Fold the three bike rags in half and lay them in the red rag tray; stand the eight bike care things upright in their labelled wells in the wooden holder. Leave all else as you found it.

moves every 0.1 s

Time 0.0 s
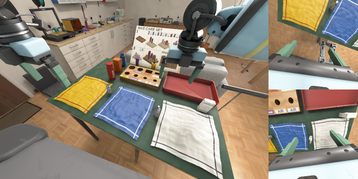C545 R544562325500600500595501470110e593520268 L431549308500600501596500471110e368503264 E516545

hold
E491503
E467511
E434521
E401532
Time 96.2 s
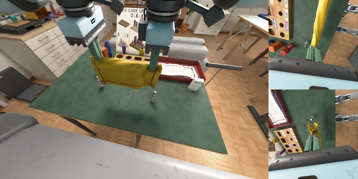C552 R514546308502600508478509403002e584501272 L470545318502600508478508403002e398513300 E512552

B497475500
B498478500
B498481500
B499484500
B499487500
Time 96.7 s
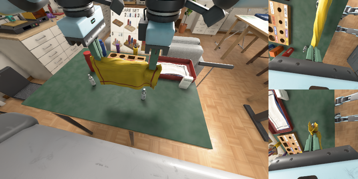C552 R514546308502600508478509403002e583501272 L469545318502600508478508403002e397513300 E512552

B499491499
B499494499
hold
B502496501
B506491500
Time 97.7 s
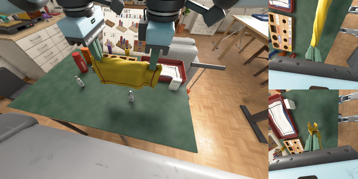C552 R514545308502600508478509403002e583501273 L470545318502600508478509403002e396513300 E512552

B520467500
B519468500
B518470500
B516474500
B512479499
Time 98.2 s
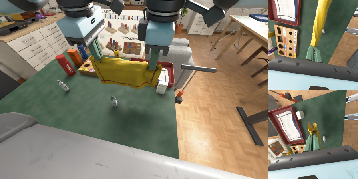C552 R514546308502600508478508403002e582501273 L469545318502600508478508403002e396513300 E512552

B509485499
B505492500
hold
hold
L499500499
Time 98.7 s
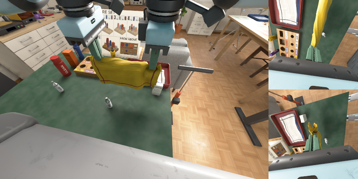C552 R514546308502600508478509403002e582501273 L470545318502600508478508403002e396513300 E512552

hold
hold
hold
hold
hold
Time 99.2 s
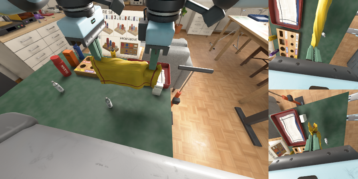C552 R514546308502600508478509403002e582501273 L470545318502600508478508403002e396513300 E512552

hold
hold
hold
hold
hold
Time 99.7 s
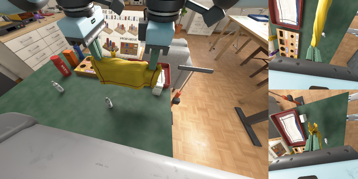C552 R514546308502600508478509403002e582501273 L470545318502600508478508403002e396513300 E512552

hold
hold
hold
hold
hold
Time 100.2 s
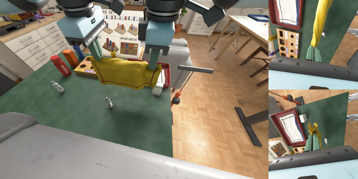C552 R514546308502600508478509403002e582501273 L470545318502600508478508403002e396513300 E512552

hold
hold
hold
hold
hold
R502500502 L502500502
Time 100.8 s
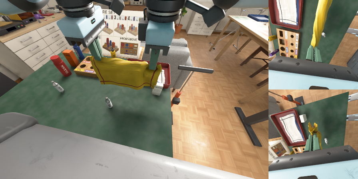C552 R514546308502600508478509403002e582501273 L470545318502600508478508403002e396513300 E512552

R504500506501500500500 L504500506501500500500
R507500511 L507500511
R510500515502500500500 L510500516502500500500
R514500521502500499500 L514500521503500499500
R516500525503500499500 L517500525503500499500
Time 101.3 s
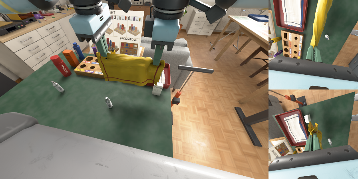C552 R518546314502599510478511403002e584503273 L473545323502599510478510403002e401513303 E512552

R517500527503500499500 L518501527503500499500
R518500528503500499500 L518501528503500499500e520497507
R518500528504500499500 L518500528504500500500
R518500527504500500500 L518499528504500499500
R518500527503500500500 L518501528504500499500
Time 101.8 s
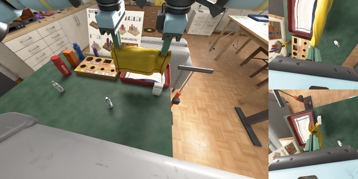C552 R529546330504599516478517404002e586506274 L484546340504599516478516404002e413513307 E512552

R517500528503500499500 L518501528504500499500
R515502528503500499500 L516501528504500499500
R513503528504500499500 L513502528503500499500
R510503527504500499500 L511504528503500499500e518500503
R508504527503500499500 L510505528504499500500
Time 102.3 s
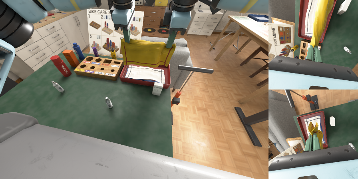C552 R537547345505597522479522405002e583509276 L493547356505598521478522405002e424514310 E512552

R508506528503500499500 L508505527504499500500
R507506528504500500500 L507506527503500499500
R507506527504500500500 L507506527503501499500
R506506527503500499500 L507505527504500499500
R506507526503500499500 L507507526504500499500
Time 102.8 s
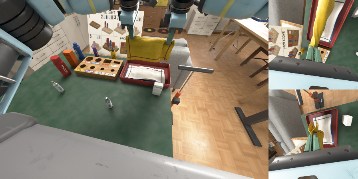C552 R542550361506596527479528406002e575513280 L497550371506596527479528406002e434517311 E512552

R505508523503500499500 L506508524503500499500
R505509520503500499500 L505509520503500500500
R504510517503500500500 L504511516503500500500
R503513513502500500500 L503513512502500499500
R502515510502500499500 L503514510502500499500e505505502
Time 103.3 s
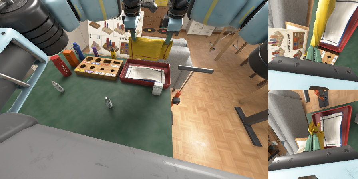C552 R544556371507595531479532408002e568518284 L500556381507595531479532408002e441521312 E512552

R501515508 L502515508e502503500
R501515506501500500500 L501514506501500500500e501506501
R501514504 L501514504501500500500
R501514502501500500500 L501514502
R500513500 L500514500
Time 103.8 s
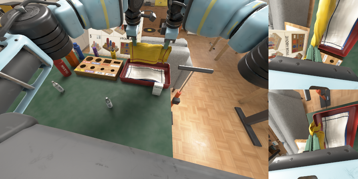C552 R545563374508594533479534408002e568523285 L501563384507594533479534408002e442524313 E512552

R500512499 L499513499
R500512498 L499512498
R499513497 L500512496
R499512495 L499511495
R499510493499500501500 L498510494499500500500
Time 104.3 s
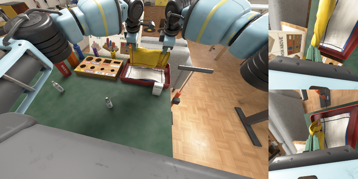C552 R545570373508594533479534408002e572525285 L500570383507594533479534408002e439528314 E512552

R498509492498500501500 L498510492498500500500
R498509491 L498510490498500500500
R498509490498500500500 L498509490
R498508489 L498509490498500500500
R498509489498500500500e508498498 L498509489
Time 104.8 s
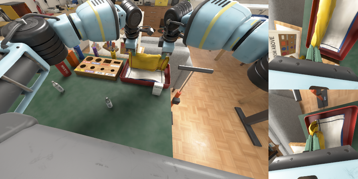C552 R543576367507595531479531407002e577526284 L499576378507595530479531407002e434530314 E512552

R499509490498500501500 L497508490498500501500
R497509491498500501500 L498509490498500501500
R498510490 L498511490
R498509491499500500500 L498510491499500500500
R498509491498500500500 L498509491498500500500
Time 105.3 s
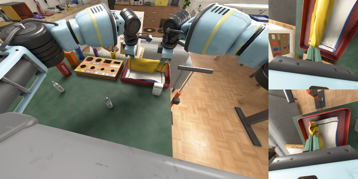C552 R542581362506596528479529407002e581527283 L498582372506596528479529406002e430532315 E512552

R498510490498500500500 L498509490498500500500e494501500
R499510491498500500500 L498509491498500500500e495500500
R499509491498500501500 L498509491498500501500
R498509491 L498509491
R498511491499500500500 L498511490498500500500
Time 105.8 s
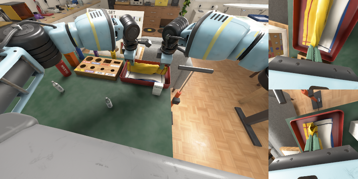C552 R541586357505597525479525406002e584529282 L497586367505597525479525406002e427533314 E512552

R498510491498500500500 L498510491498500500500
R498509491 L498510491
R498509491498500500500 L498510491499500500500
R498510491 L498509491498500500500
R498510491499500501500 L498509491
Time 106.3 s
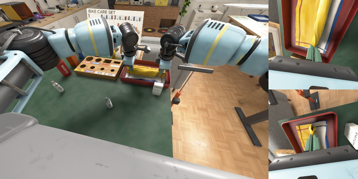C552 R540592352506597522479523405002e586530282 L496592362505597522479523405002e425535314 E512552

R498509491499500501500 L498509491499500501500
R498508491 L498508491499500501500
R498507491499500500500 L498507491499500500500
R498506492 L498507491
R499505493e501498500 L498506493
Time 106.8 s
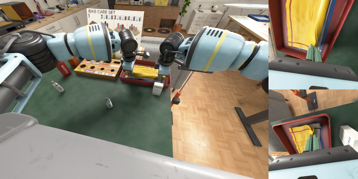C552 R539596347505598520479521405002e588532281 L494596357505598521479521405002e422537314 E512552

R499504494 L499504495
R499502496 L499502497
R500502498 L500502498
L500501499
hold
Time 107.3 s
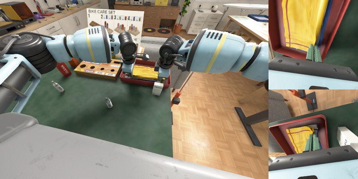C552 R539597345505598520479521405002e589531280 L494598355505598520479521405002e421538314 E512552

hold
R499500499500500500518 L499500498500500500518
R499500497 L499500497
hold
hold
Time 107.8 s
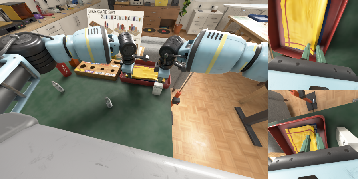C552 R538597345505598520479521405020e589531280 L494597355505598520479521405020e420538314 E512552

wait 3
R500499500 L500499499
R500498499 L500498499
R499496498 L500497498e498494499
R499495497 L500495497
R500493496 L499493497499500500500
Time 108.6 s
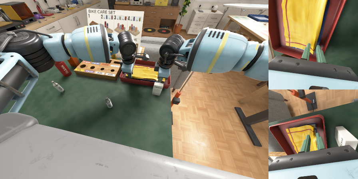C552 R538596344505598520479521405020e590530280 L494596354505598521479521405020e420536314 E512552

R500492496499500500500 L499492497
R499490497498500500500 L499490497499500500500
R499489497 L499489497498500501500
R499487497498500501500 L499487496498500501500
R499485496498500501503 L500485496498500500503
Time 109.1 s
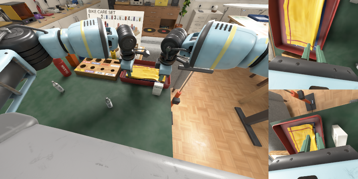C552 R538590342504598518479518404020e590528279 L493590352504598518478518404020e420534313 E512552

R499482495498500500500 L499482496
R499480494498500500506 L498480495499500501505
R498478494 L498478494498500501500
R499478494499500500500 L499478494
R499480495499500500500 L499479495499500500500
